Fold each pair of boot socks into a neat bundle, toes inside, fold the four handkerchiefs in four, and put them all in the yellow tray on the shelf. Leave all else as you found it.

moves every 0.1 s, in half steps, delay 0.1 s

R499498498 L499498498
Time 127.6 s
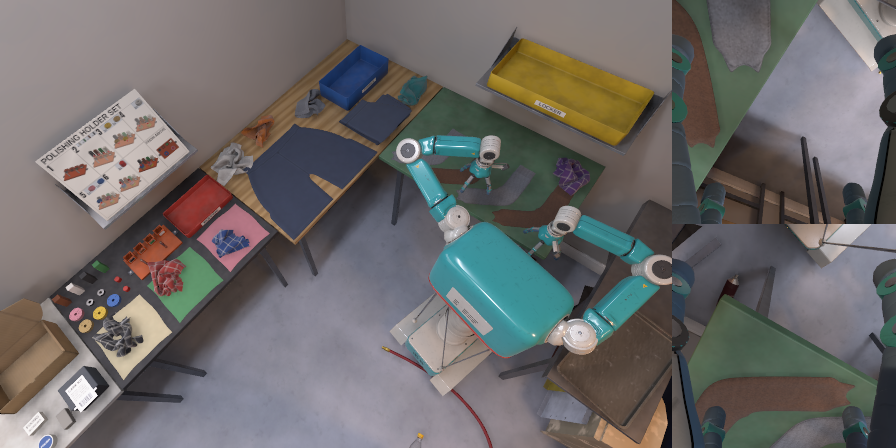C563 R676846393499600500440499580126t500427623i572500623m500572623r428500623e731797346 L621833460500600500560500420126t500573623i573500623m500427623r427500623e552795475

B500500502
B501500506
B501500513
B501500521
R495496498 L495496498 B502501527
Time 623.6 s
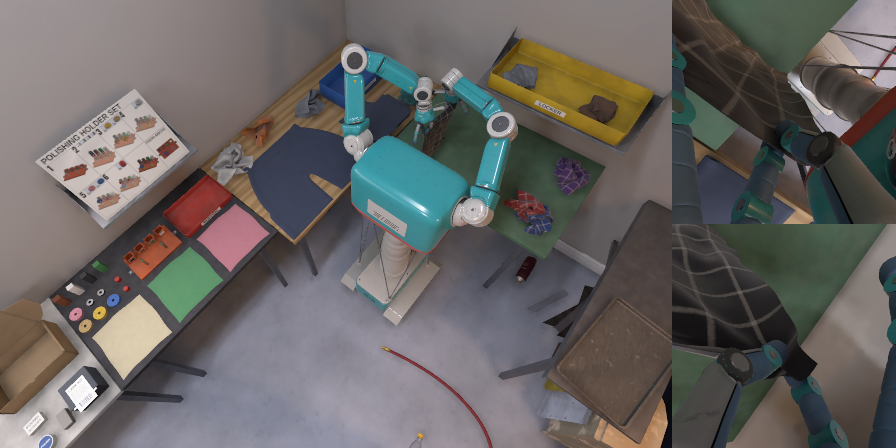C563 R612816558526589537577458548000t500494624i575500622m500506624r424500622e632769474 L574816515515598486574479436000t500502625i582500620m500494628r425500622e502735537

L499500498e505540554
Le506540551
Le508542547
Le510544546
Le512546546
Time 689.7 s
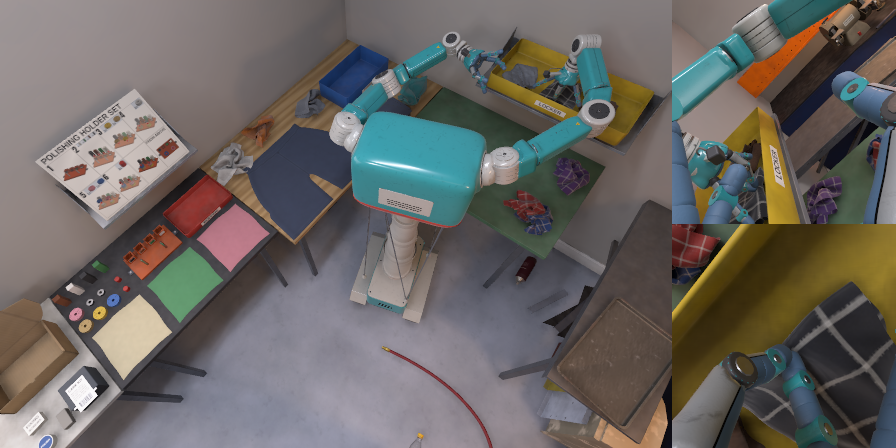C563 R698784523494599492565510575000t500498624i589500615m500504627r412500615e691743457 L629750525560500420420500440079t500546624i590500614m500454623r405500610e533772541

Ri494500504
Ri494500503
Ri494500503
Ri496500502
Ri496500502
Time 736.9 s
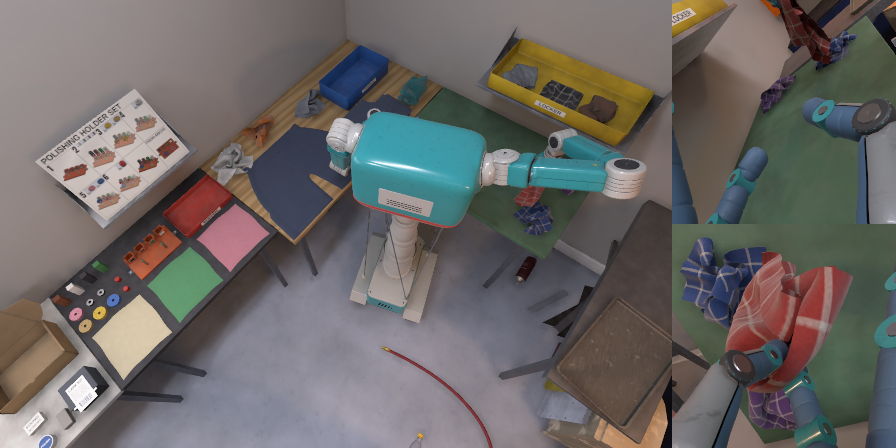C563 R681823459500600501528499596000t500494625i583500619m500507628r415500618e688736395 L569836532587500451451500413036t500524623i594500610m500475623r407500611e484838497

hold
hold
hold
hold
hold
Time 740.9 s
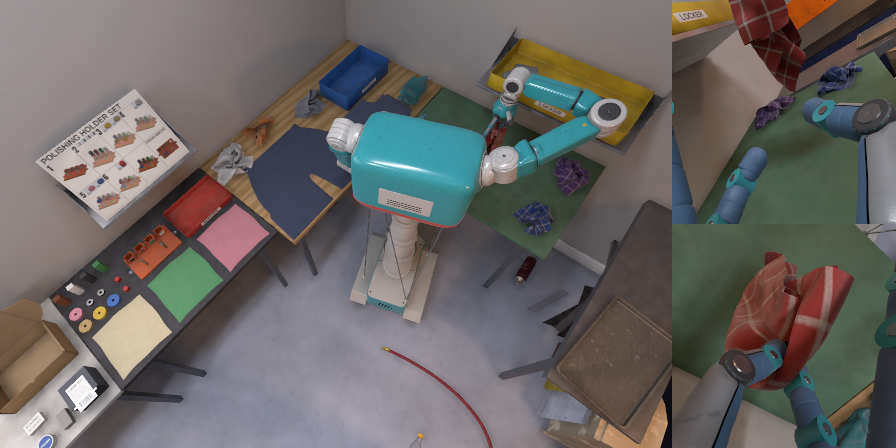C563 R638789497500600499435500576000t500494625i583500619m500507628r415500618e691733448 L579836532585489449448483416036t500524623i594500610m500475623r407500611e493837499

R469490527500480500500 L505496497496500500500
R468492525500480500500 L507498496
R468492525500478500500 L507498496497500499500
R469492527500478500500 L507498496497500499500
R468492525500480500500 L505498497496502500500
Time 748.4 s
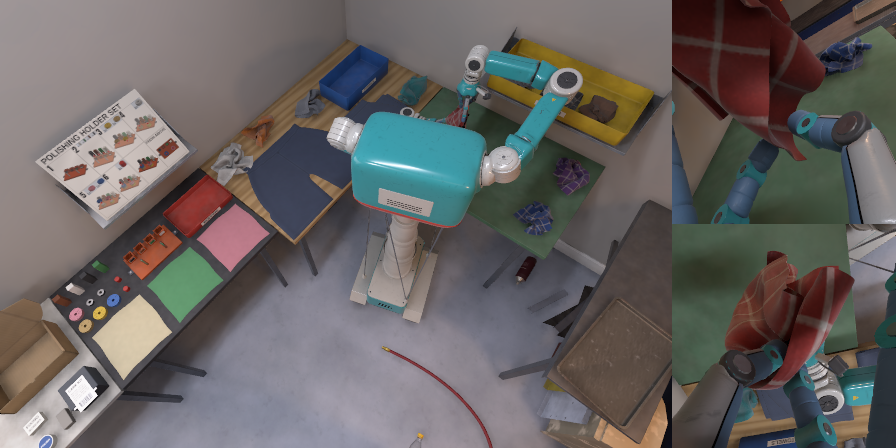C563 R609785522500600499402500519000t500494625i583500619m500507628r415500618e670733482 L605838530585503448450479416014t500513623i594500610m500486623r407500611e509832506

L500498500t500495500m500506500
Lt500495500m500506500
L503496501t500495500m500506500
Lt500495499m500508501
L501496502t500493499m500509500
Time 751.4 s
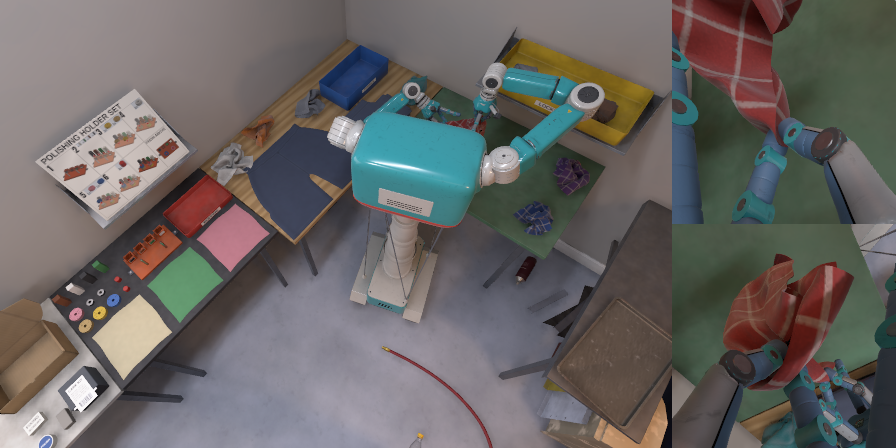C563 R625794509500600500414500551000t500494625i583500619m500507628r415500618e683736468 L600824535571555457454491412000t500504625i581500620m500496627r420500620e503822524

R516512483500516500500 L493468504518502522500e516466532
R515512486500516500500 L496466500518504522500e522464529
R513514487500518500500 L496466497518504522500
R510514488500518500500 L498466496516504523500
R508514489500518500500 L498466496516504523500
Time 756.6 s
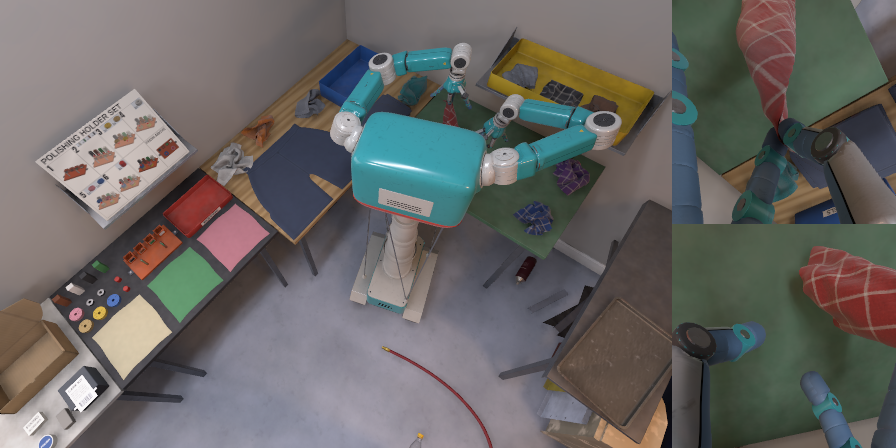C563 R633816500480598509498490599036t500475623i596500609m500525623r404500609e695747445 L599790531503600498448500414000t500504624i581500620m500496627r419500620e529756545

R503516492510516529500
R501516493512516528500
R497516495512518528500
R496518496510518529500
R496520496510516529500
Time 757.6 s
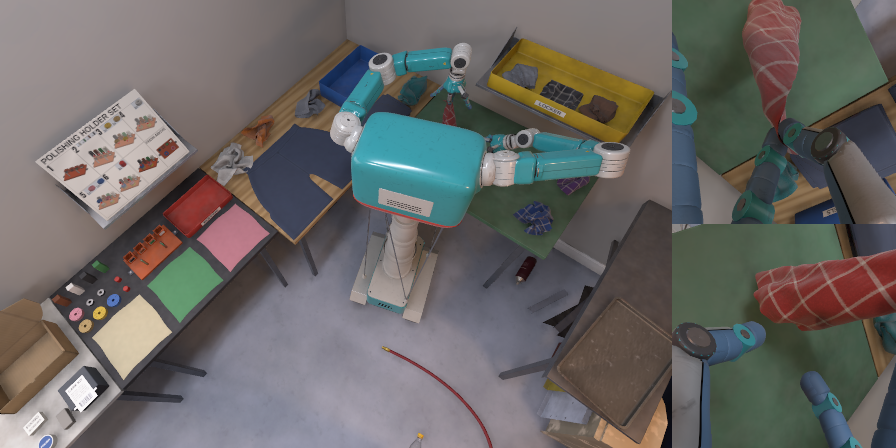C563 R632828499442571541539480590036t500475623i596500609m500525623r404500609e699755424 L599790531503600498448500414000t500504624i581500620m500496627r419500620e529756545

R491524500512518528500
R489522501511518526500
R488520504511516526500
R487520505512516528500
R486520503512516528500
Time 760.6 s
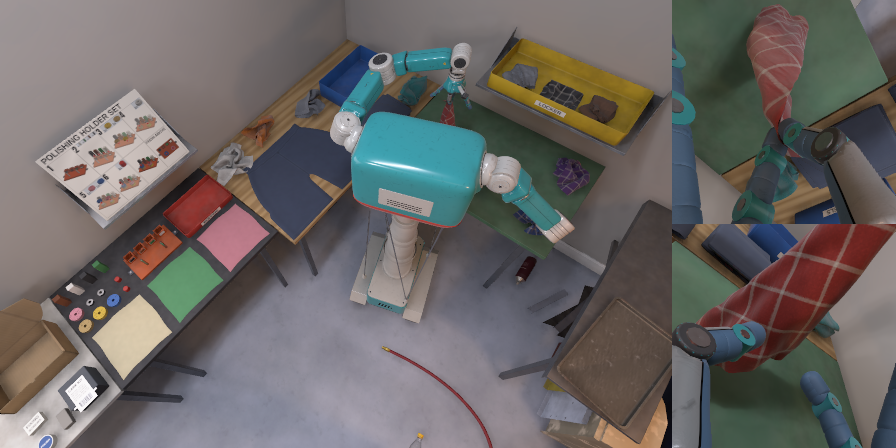C563 R623842504438514577578500563036t500475623i596500609m500525623r404500609e675813396 L599790531503600498448500414000t500504624i582500619m500496627r419500620e529756545

hold
hold
hold
hold
hold
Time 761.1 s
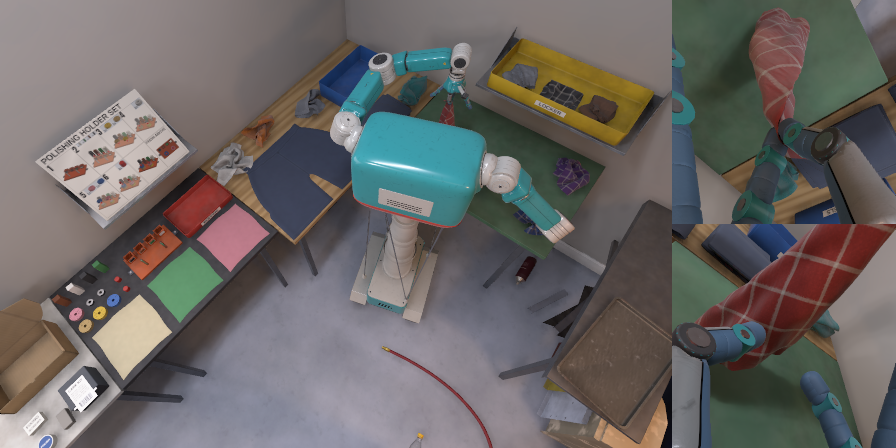C563 R623842504438514577578500563036t500475623i596500609m500525623r404500609e675813396 L599790531503600498448500414000t500504624i582500619m500496627r418500620e529756545

hold
hold
hold
hold
hold
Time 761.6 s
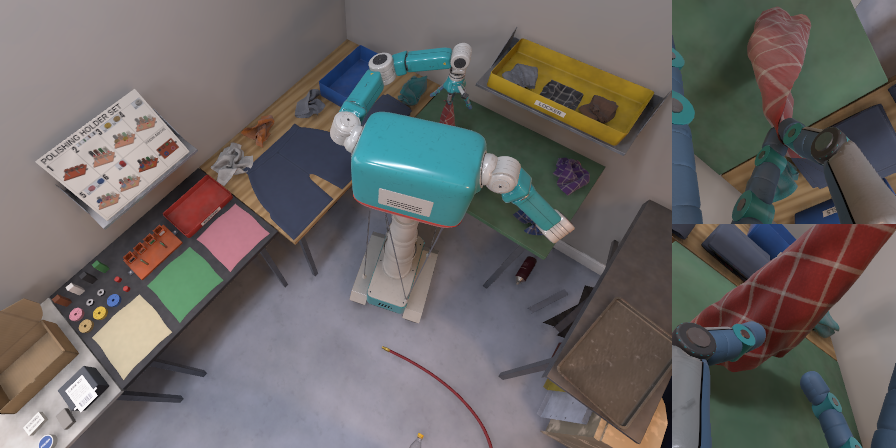C563 R623842504438514577578500563036t500475623i596500609m500525623r404500609e675813396 L599790531503600498448500414000t500504624i583500619m500496627r418500620e529756545

hold
hold
hold
hold
L499498498502498499500
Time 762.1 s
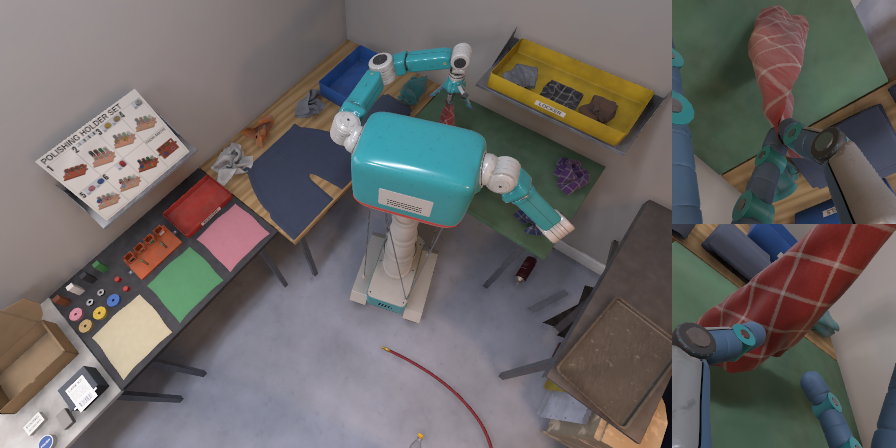C563 R623842504438514577578500563036t500475623i596500609m500525623r404500609e675813396 L599790531503600498448500414000t500504624i583500619m500496627r418500619e529756545

L499498498502494499500e498490501
L499498498500490500500e498482501
L500496500500486500500e498480501
L500496500500482500500e494474501
L501498497500478500500e497476499
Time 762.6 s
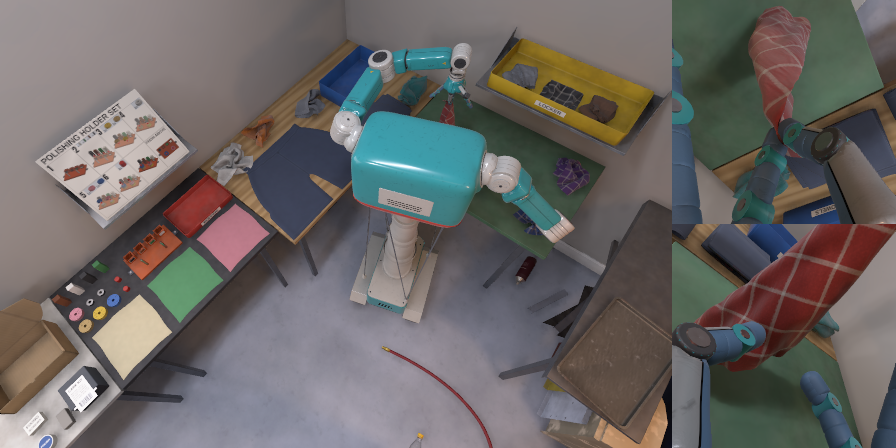C563 R623842504438514577578500563036t500475623i596500609m500525623r404500609e675812396 L599790531503600499456500410000t500504624i583500619m500496627r418500619e529753545

L501498497500474500500
L501494497500474500500
L499498498500474500500
L499498498500474500500
L501496497500474500500
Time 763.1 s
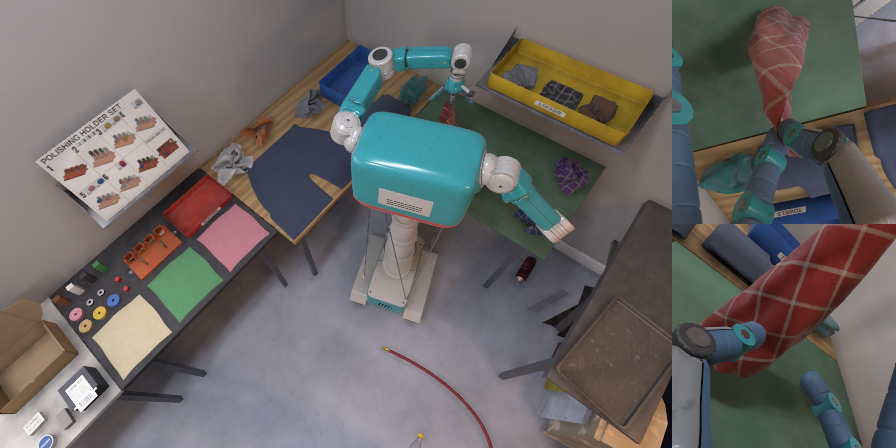C563 R623842504438514577578500563036t500475623i596500609m500525623r404500609e675813396 L599790531503600499478500402000t500504624i583500619m500496627r418500619e528750545

L501496497501474502500
L501498497501476502500
L501498497500476500500
L501496497500474500500
L499496498500474500500
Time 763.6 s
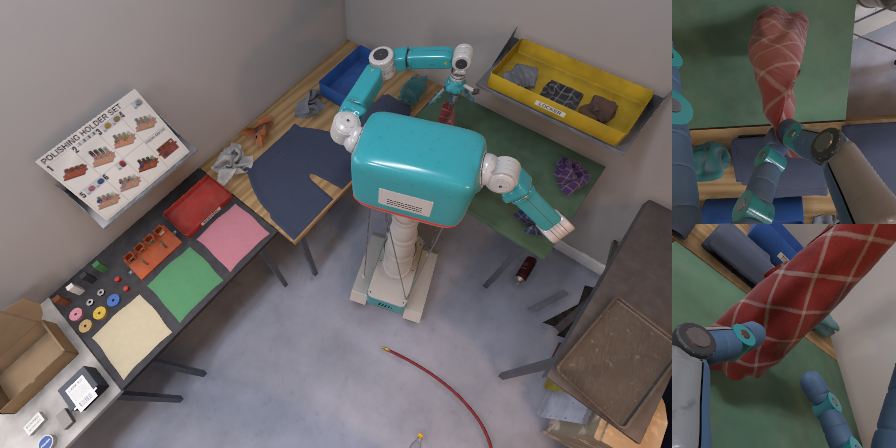C563 R624842504438514577578500563036t500475623i596500609m500525623r404500609e675813396 L599790531502600500502500400000t500503624i583500619m500495627r417500619e529749544

L498496496500474500500
L501498497500474500500
L501498497501474502500
L501498497501474502500
L501496497500474500500
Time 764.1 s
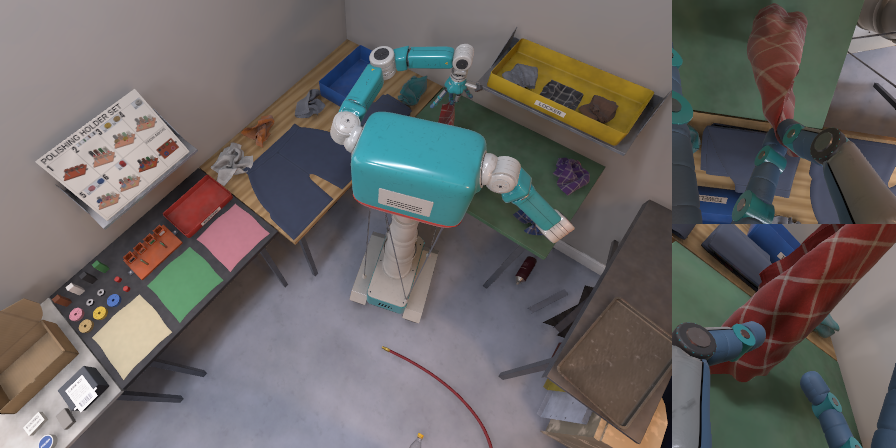C563 R623842504438514577578500563036t500475623i596500609m500525623r404500609e675813396 L599790530501600500526500403000t500503624i583500619m500495627r417500619e529748544

L499496498500476500500
L499498498500476500500
L499498498500474500500
L501498497500474500500
L501496497500474500500
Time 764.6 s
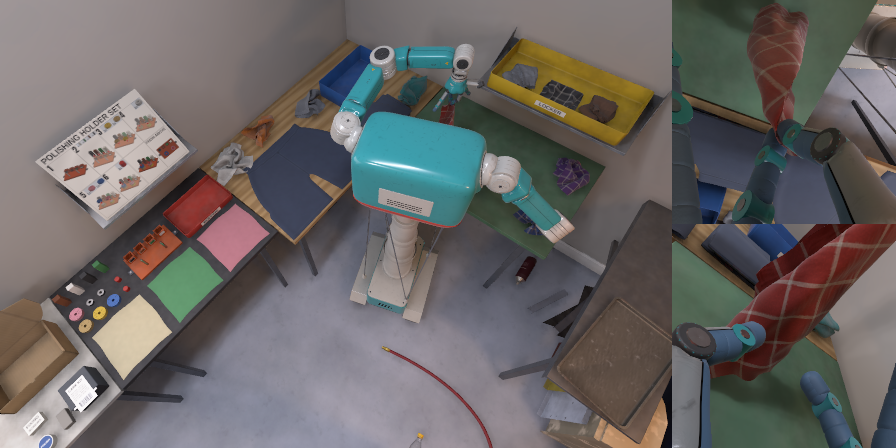C563 R623842504438514577578500563036t500475623i596500609m500525623r404500609e675813396 L600789530501600500548500412000t500503624i583500619m500495627r417500619e530748544

L500496496500474500500
L500496496500474500500
L501498497500474500500
L501498497502474499500
L499496498502474499500
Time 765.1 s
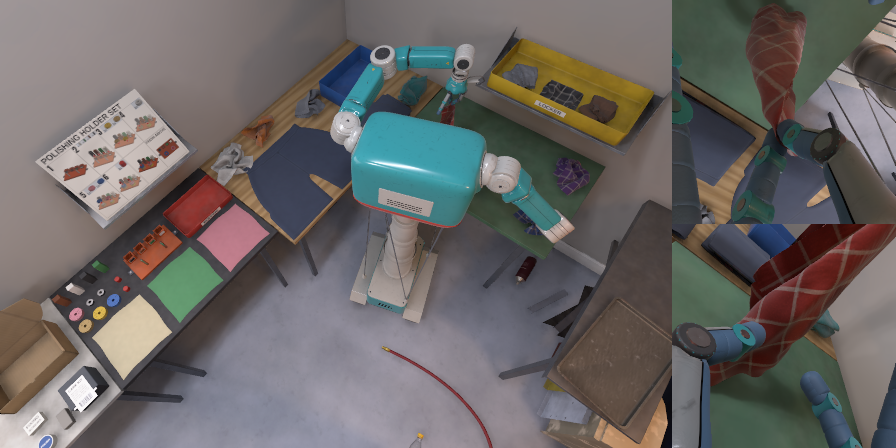C563 R623842504438514577578500563036t500475623i596500609m500525623r404500609e675813396 L600789530500600500568500427000t500503624i583500619m500495627r417500619e530747544

L499496498500474500500
L501496497500476500500
L501496497500476500500
L501496497500474500500
L499498498500474500500
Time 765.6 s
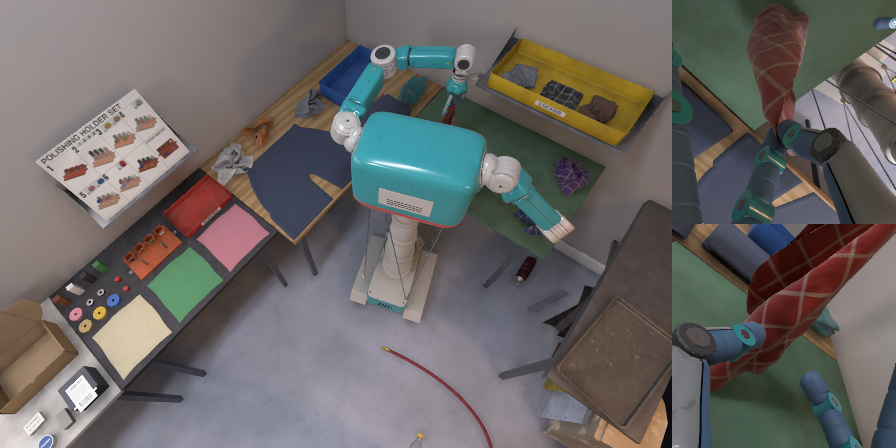C563 R624842504438514577578500563036t500475623i596500609m500525623r404500609e675813396 L600789529500600500583500444000t500503624i583500619m500495627r417500619e530747543

L499498498500474500500
L501496497500474500500
L501496497502474499500
L500498496502474499500
L499498498500474500500
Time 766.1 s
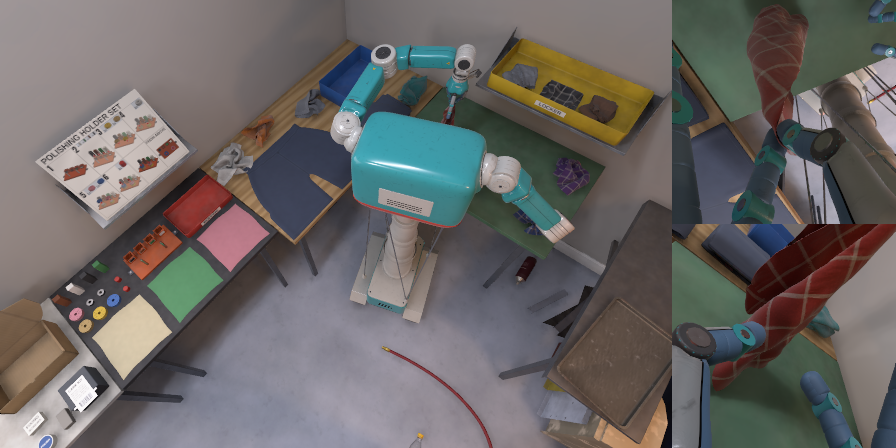C563 R624842504438514577578500563036t500475623i596500609m500525623r404500609e675813396 L600789529500600500593500464000t500503624i583500619m500495627r417500619e530746543

L499496498500476500500
L499496498500474500500
L501498497500474500500
L501498497500474500500
L498496496500474500500
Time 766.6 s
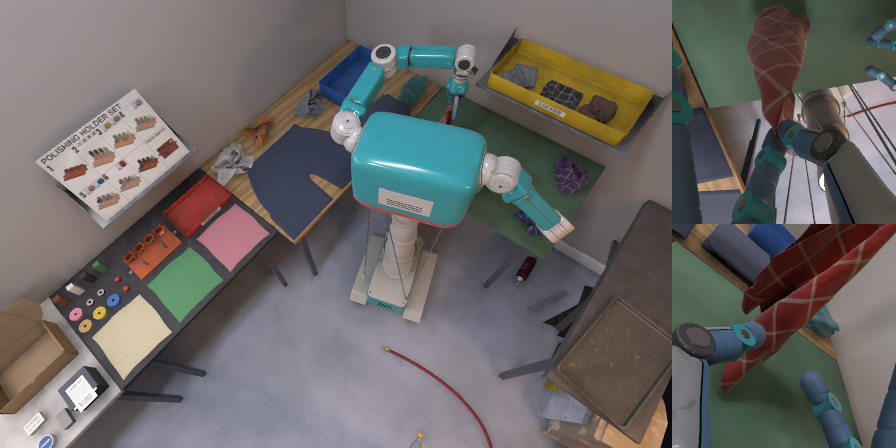C563 R623842504438514577578500563036t500475623i596500609m500525623r404500609e675813396 L600789529500600500599500490000t500503624i583500619m500495627r417500619e531745543

L499496498500474500500
L499496498500476500500
L501498497502476499500
L501498497502474499500
L501496497499474498500
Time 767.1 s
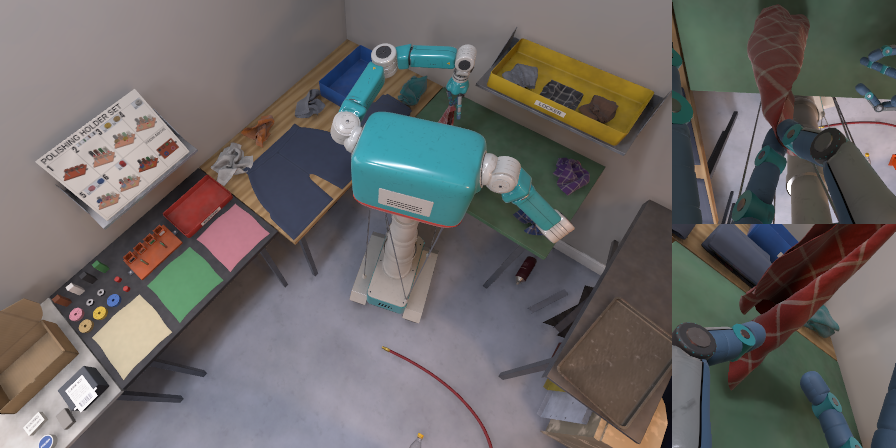C563 R624842504438514577578500563036t500475623i596500609m500525623r404500609e675813396 L600789528500600501599500514000t500503624i583500619m500495627r417500619e531745543

L501496497499474498500
L499496498500474500500
L499496498500474500500
L501498497500474500500
L501498497500474500500
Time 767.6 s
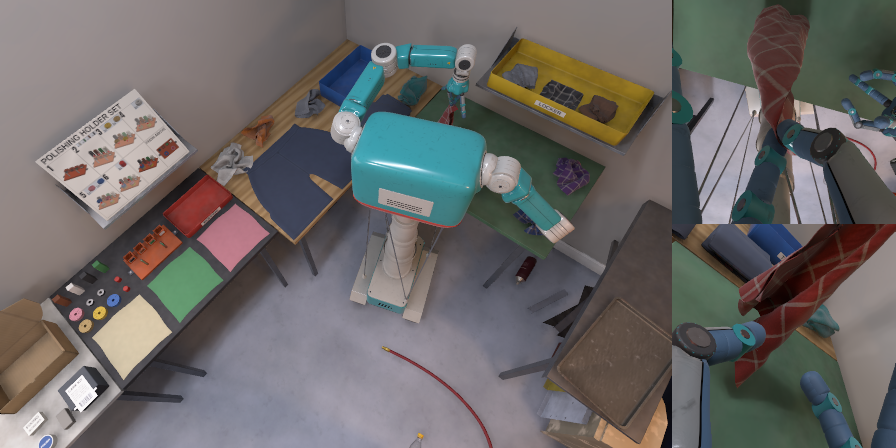C563 R624842504438514577578500563036t500475623i596500609m500525623r404500609e675813396 L601789528500600500593500537000t500503624i583500619m500495627r417500619e531744543

L501498497500476500500
L499496498502474499500
L499496498502474499500
L499496498500474500500
L501498497500474500500
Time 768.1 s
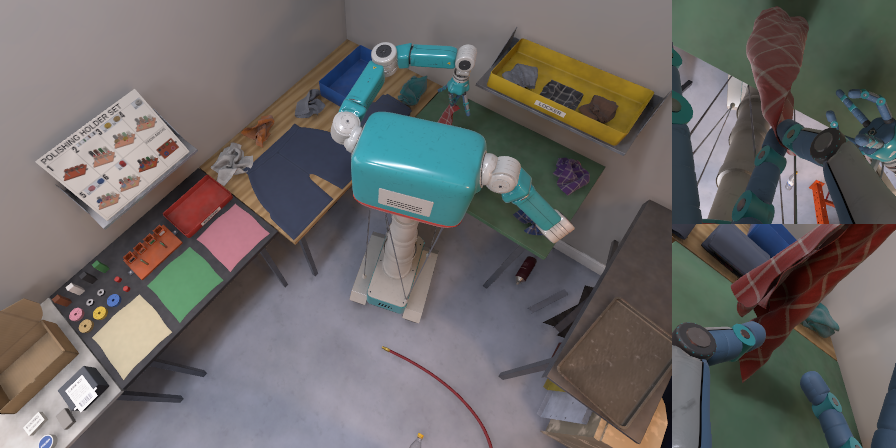C563 R623842504438514577578500563036t500475623i596500609m500525623r404500609e675813396 L601788528501600501581499558000t500503624i583500619m500495627r417500619e531743542

L501498497500474500500
L501498497500476500500
L499496498500476500500
L499496498500474500500
L499496498500476500500
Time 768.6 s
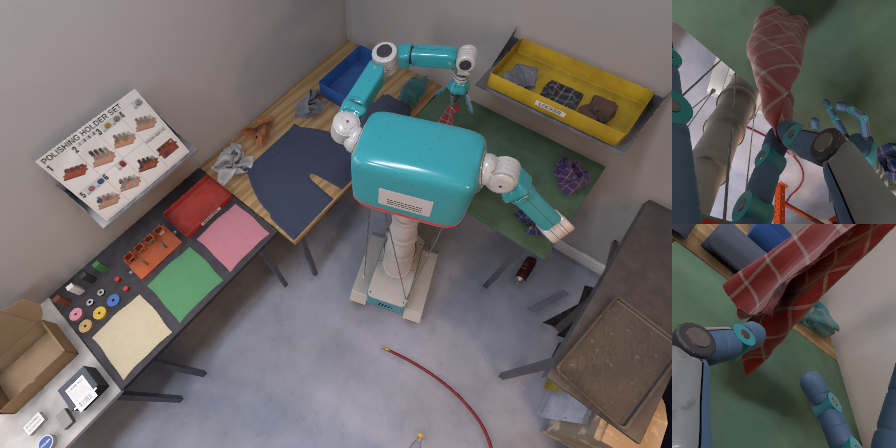C563 R623842504438514577578500563036t500475623i596500609m500525623r404500609e675813396 L601788528500600500565500576000t500503624i583500619m500495627r417500619e531743542

L501496497500480500500
L501496497502484499500
L499498498502488499500
L499498498500492500500
hold
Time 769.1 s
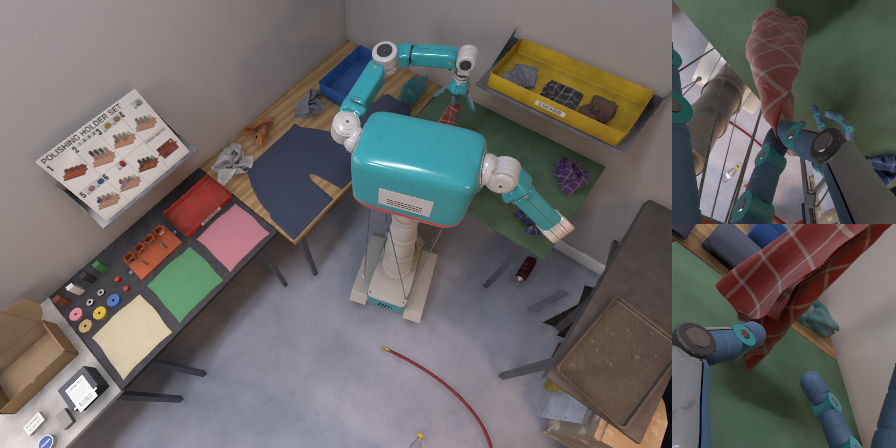C563 R623842504438514577578500563036t500475623i596500609m500525623r404500609e675813396 L601788527500600501552499585000t500503624i583500619m500495627r417500619e531742542

hold
hold
hold
hold
hold
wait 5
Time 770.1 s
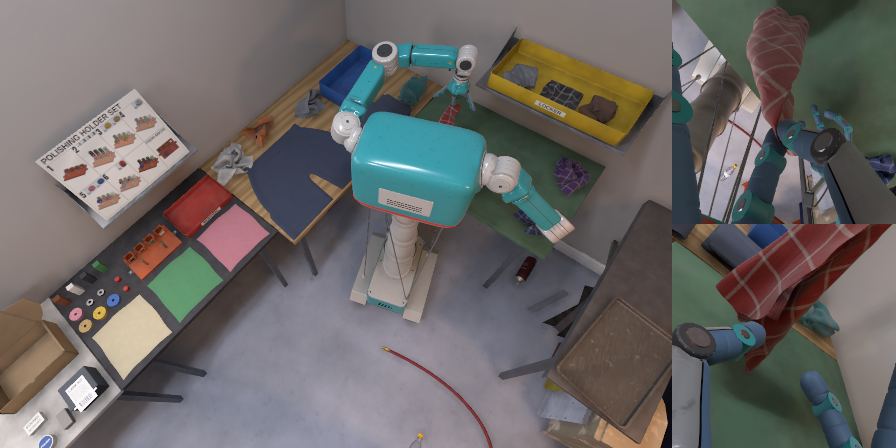C563 R623842504438514577578500563036t500475623i596500609m500525623r404500609e675813396 L601788527500600500552500586000t500503624i583500619m500495627r417500619e531742542

hold
hold
hold
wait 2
R494500501500498500500t500502499m500497499
R487504502500496500500t500506498i499500501m500491497r501500501
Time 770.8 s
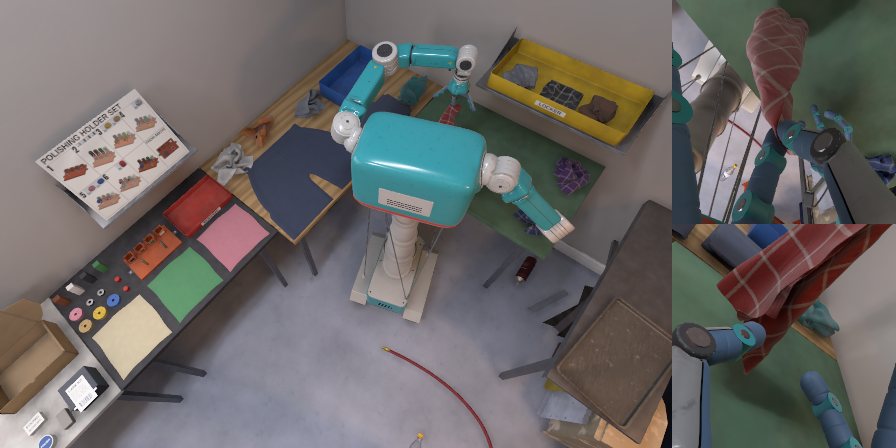C563 R623842504438514577578500563036t500475623i596500609m500525623r404500609e675813396 L601788527500600500552500586000t500503624i583500619m500495627r417500619e531742542

R479510504500492500500t500501500i500500499m500498499r500500499
R471514505500490500500t500505498i499500501m500492497r501500501
R468516507500490500500t500500501i501500499m500501501r499500499
R468516507500490500500t500502499m500497499r499500499
R476512505500492500500t500506497i499500501m500491496r501500501
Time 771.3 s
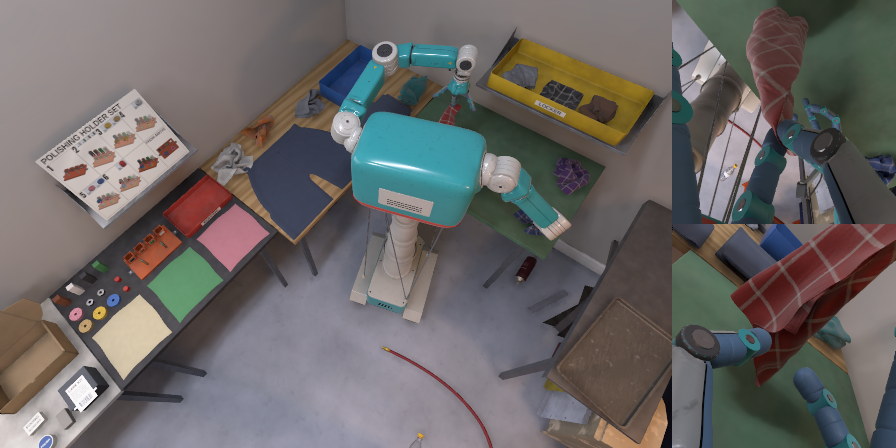C563 R617845505433514573574500568024t500480622i594500610m500518621r406500610e674816400 L601788527500600500552500586000t500503624i583500619m500495627r417500619e531742542

R486506503500494500500t500500501i502500498m500500501r498500498
R494502501t500503499i500500499m500495498r499500499
Rt500496503i502500498m500507504r497500497
Ri503500497m500506503
R499498498i502500498
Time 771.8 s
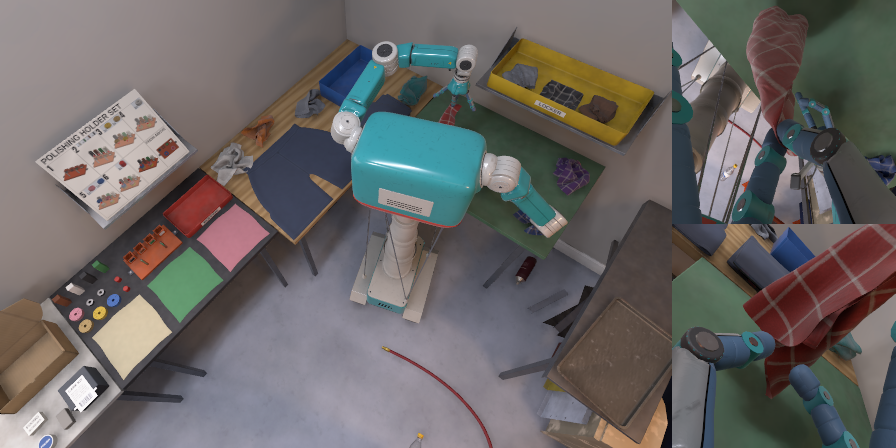C563 R614848506430514570570500571019t500483621i593500612m500515621r407500611e673818404 L601788527500600500552500586000t500503624i583500619m500495627r417500619e531742542

Ri502500498
R500500500m500501500
R499502503i502500498
R500504509i502500498
R500510513i502500498
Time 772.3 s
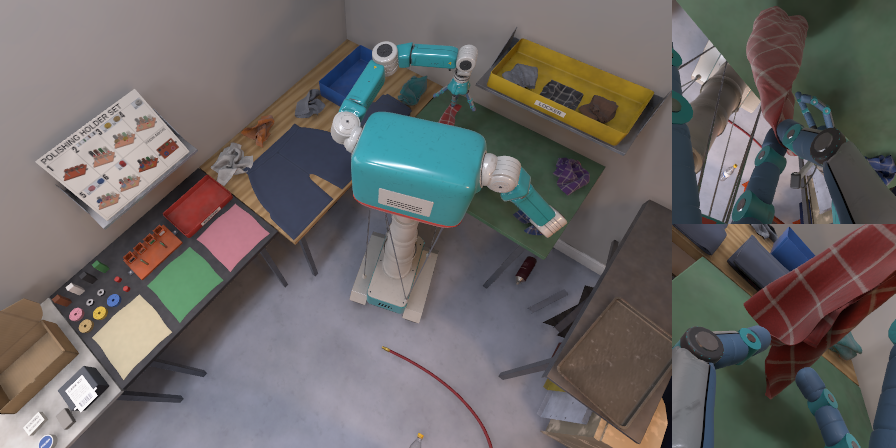C563 R614848506430514570570500571028t500479623i592500612m500520623r406500611e673818404 L601788527500600500552500586000t500503624i583500619m500495627r417500619e531742542

R497514517
R494514519
R492510520i504500497
R490506521
R488504520500502500500
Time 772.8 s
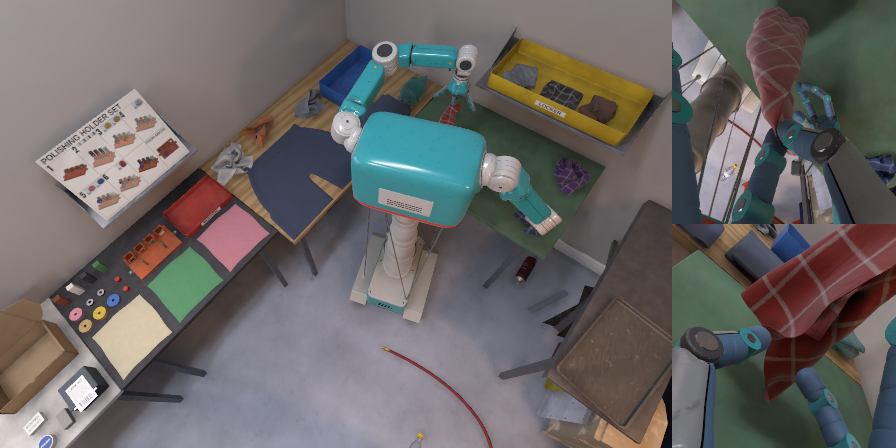C563 R613852511430514570570500571028t500479624i590500614m500521623r406500611e671821408 L601788527500600500552500586000t500503624i583500619m500495627r417500619e531742542

R485502519i503500497
R482500518i503500497
R481498516i503500497
R483498515
R485500514
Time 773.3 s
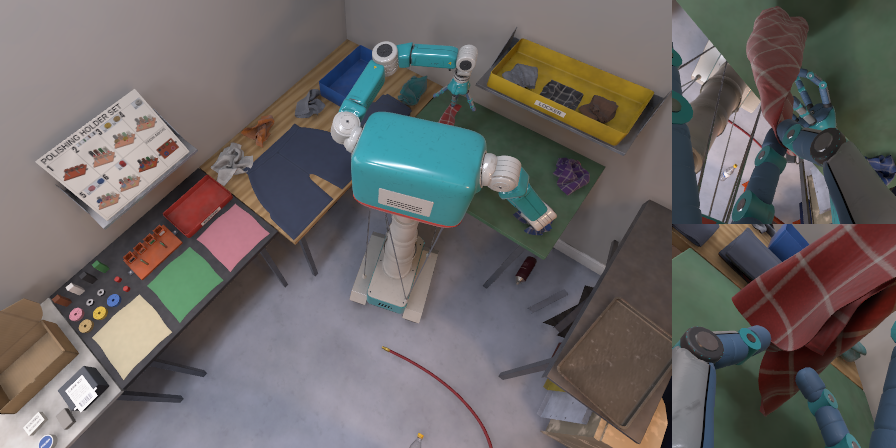C563 R609853517430514570571500570028t500479624i593500611m500521623r406500611e669824414 L601788527500600500552500586000t500503624i583500619m500495627r417500619e531742542

R489498510
R493498504
hold
hold
hold
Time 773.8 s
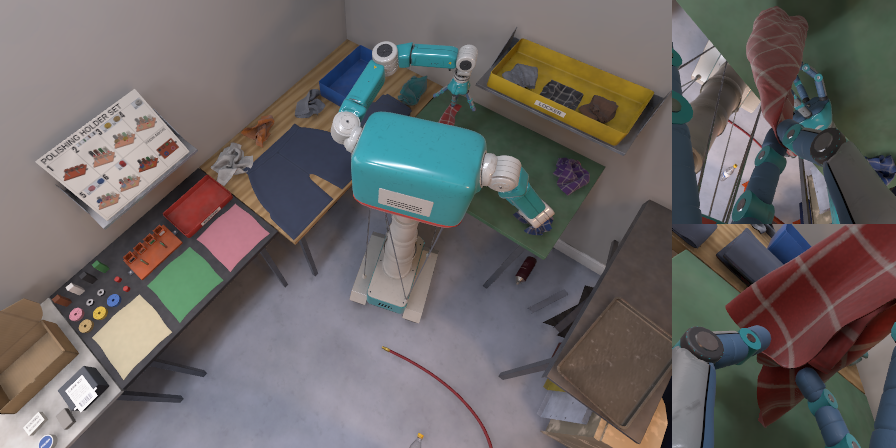C563 R606853519430514570571500570028t500479624i593500611m500521623r406500611e669825417 L601788527500600500552500586000t500503624i583500619m500495627r417500619e531742542

R498496501
R496498504
R492500511
R491500513
R492498511501500497500
R495498507
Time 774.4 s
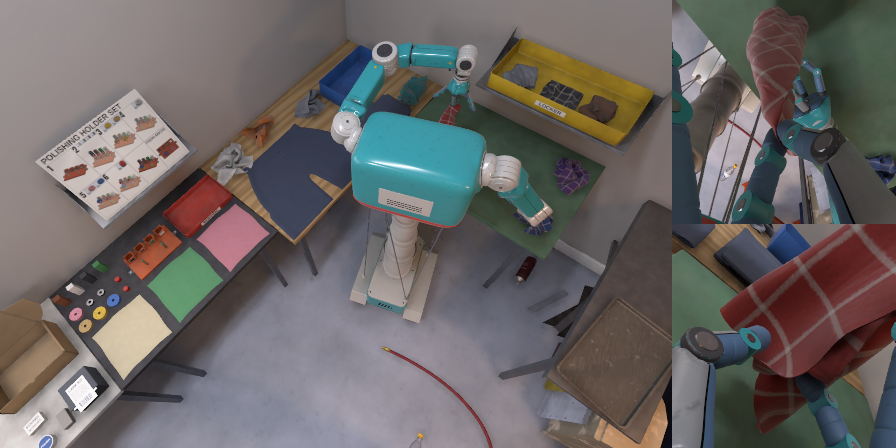C563 R605853522430514570571500570028t500479624i593500611m500521623r406500611e668825419 L601788527500600500552500586000t500503624i583500619m500495627r417500619e531742542

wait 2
R499498498
hold
Rt500505500i503500497m500496500
Rt500506500m500495500
Rt500506500m500495500
Rt500506500m500495500
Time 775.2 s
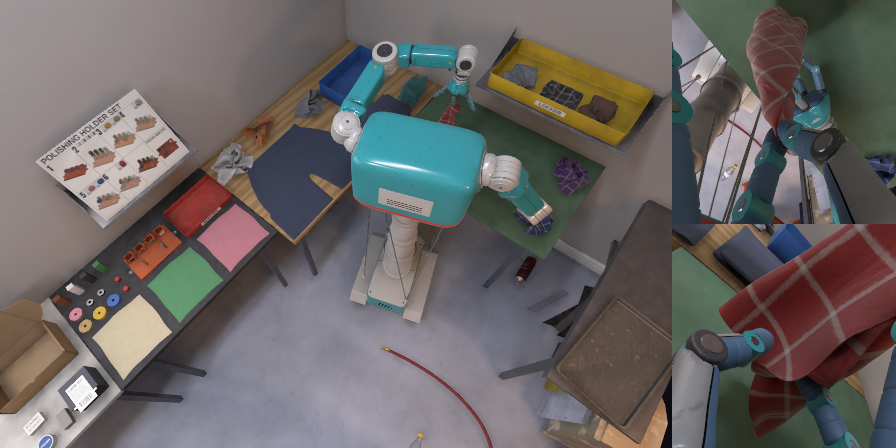C563 R604854522430514570571499570022t500483624i593500611m500518623r406500611e668825420 L601788527500600500552500586000t500503624i583500619m500495627r417500619e531742542

Rt500506500m500495500
Rt500506500m500495500
Rt500506500m500494500
Rt500506500m500494500
Rt500505499m500494499
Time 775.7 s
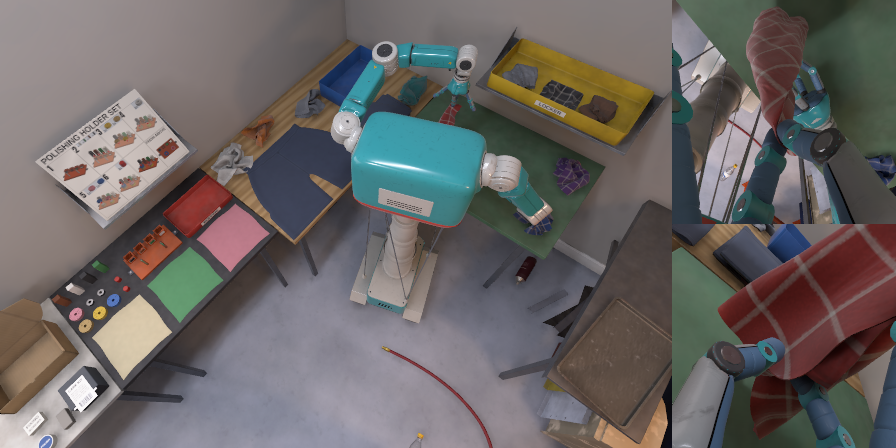C563 R604854522430514570571499570006t500492624i593500612m500511624r406500611e668825420 L601788527500600500552500586000t500503624i583500619m500495627r417500619e531742542

Rt500506499m500494499
Rt500506499m500493501
Rm500492501
Rt500507497m500490497r498500498
Rt500512493i502500499m500484489r500500499
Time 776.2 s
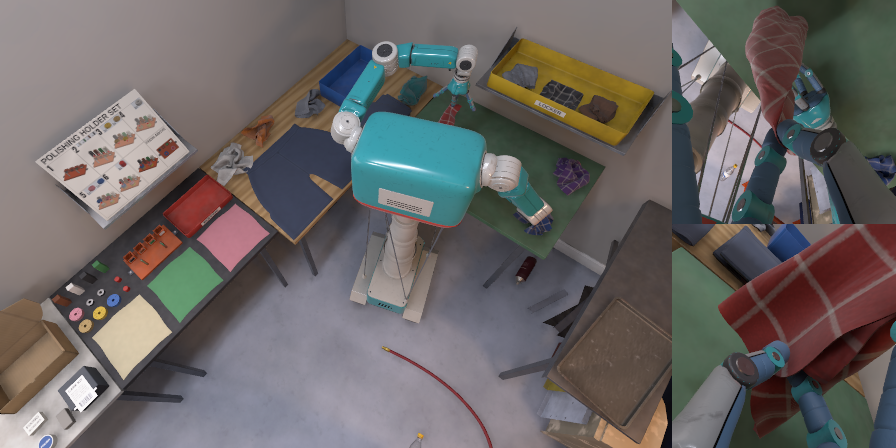C563 R604854522430514570571499570000t500496625i593500612m500509627r406500611e668825420 L601788527500600500552500586000t500503624i583500619m500495627r417500619e531742542

Rt500516490i499500501m500477484r502500502
Rt500516490i496500503m500475483r504500503
Ri494500504m500475484r505500504
Ri495500504r505500503
Ri494500504r505500503
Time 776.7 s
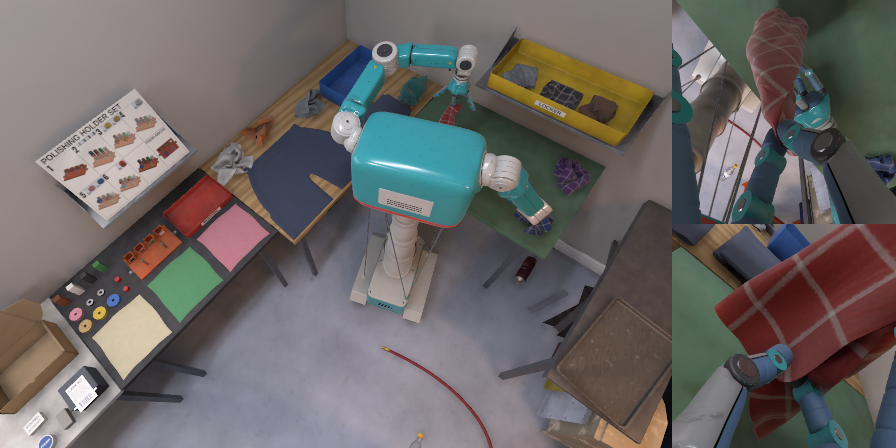C563 R604854522430514570571499570000t500498624i589500614m500510627r411500614e668825420 L601788527500600500552500586000t500503624i583500619m500495627r417500619e531742542

Ri494500504r504500503
Ri496500503r506500503
Ri496500502r505500503
Ri498500501r502500501
Ri499500500r503500501
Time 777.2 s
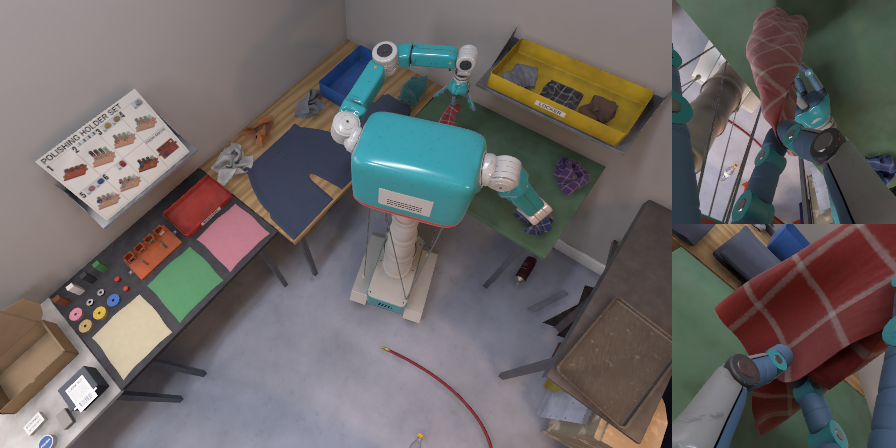C563 R604854522430514570571499570000t500498624i584500618m500510627r418500619e668825420 L601788527500600500552500586000t500503624i583500619m500495627r417500619e531742542

Ri498500501
Ri497500501r503500501
R504496498499498498500i497500502r503500501 L499496498499500498500
R507494496498498496500i497500501 L498496496
R513492495498496492500i497500501r502500501 L494496492498500496500
R521490494498494487500i498500500e544462516 L492496488497500495500
R529484492496492484500i498500501 L490494485496500493500
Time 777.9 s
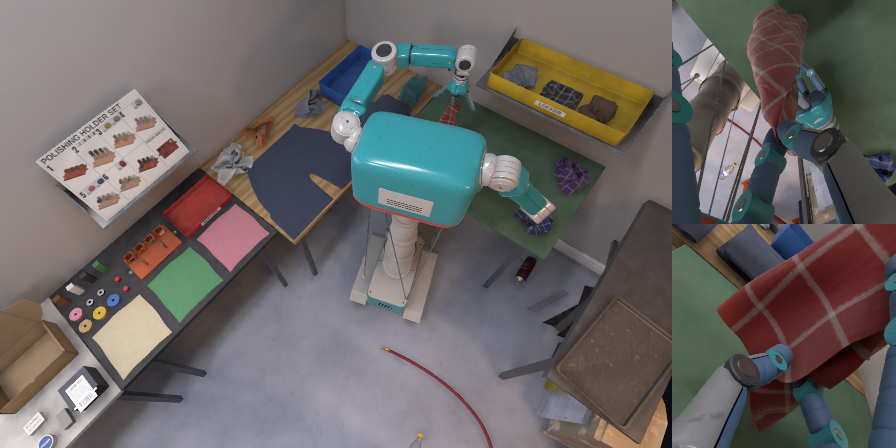C563 R606853522430517569570498572000t500498624i577500621m500510627r424500621e671823421 L601788527501600500552500585000t500503624i583500619m500495627r417500619e530742542

R536482491495490482500 L491494482496502493500
R538480490495488480500 L490496480496502493500
R538478490494488479500 L490498480496500493500
R538476490495488478500 L491498482496500491500
R538476490495490478500 L493498481494502492500
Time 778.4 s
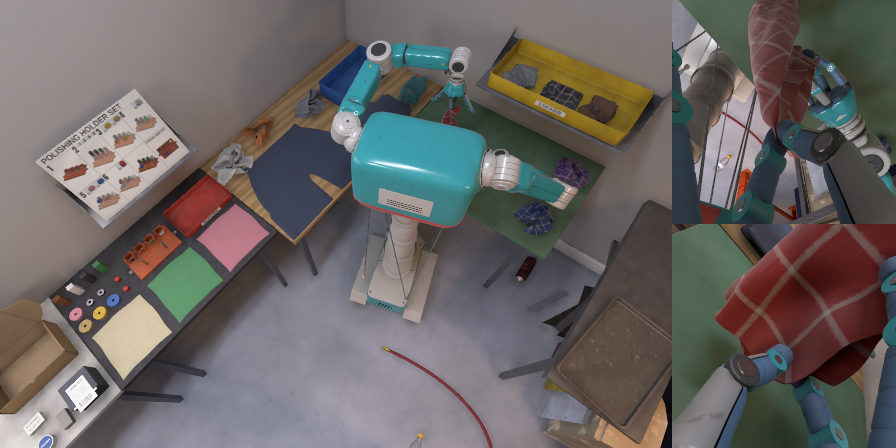C563 R615849520428532561562490578000t500498624i575500622m500510627r425500622e686806428 L598788522508600496553499585000t500503624i583500619m500495627r417500619e526743545

R537476488494490479500 L492498479494502492500
R535476489495488480500 L492500479496502493500
R535476489494488479500 L492502479496500493500
R537474488495488478500 L494502479496500491500
R538474490495490478500 L496502479496502491500
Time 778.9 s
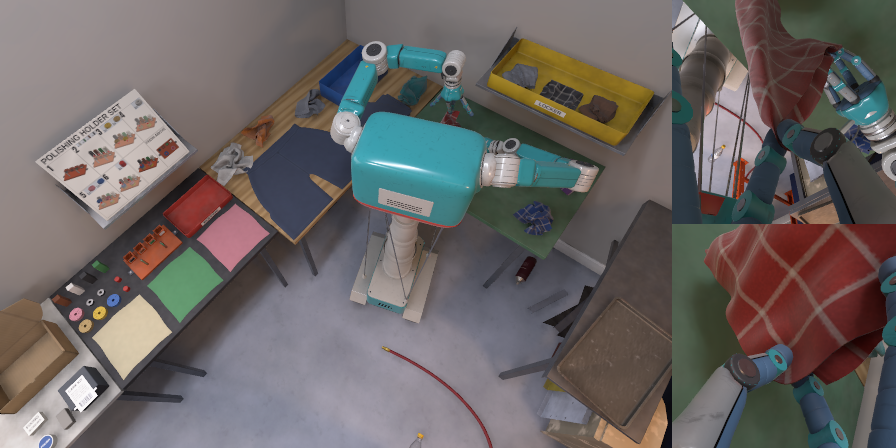C563 R625843517430549552550483585000t500498624i575500622m500510627r425500622e695786432 L597788517515599492554499584000t500503624i583500619m500495627r417500619e522745547

R535476489494490479500 L496504479496502491500
R535474489494488479500 L498506479496502491500
R532474488495488478500e506448504 L498508479496500491500
R532472488495488478500e505448502 L498508479496500493500
R534472487495488478500e504454498 L498508479496502493500m500525486
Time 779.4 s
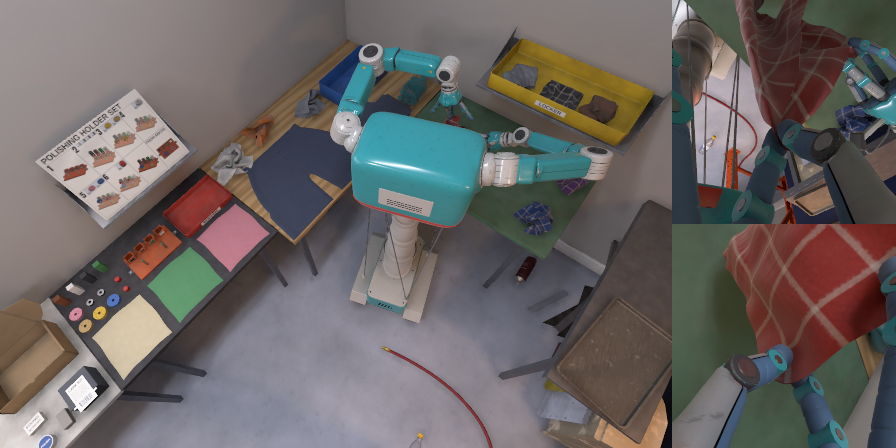C563 R635837514437565542537477590000t500498624i575500622m500510627r425500622e698770434 L596790512523596488554498584000t500503624i583500619m500495627r417500619e519749549

R534474487494488479500e503460496 L500510478496502491500
R532474488494488479500 L502512477496502491500
R531474486495488478500 L502512477494502492500
R531472486495490478500 L504512478494500492500
R531472486494490479500 L504514478496500491500
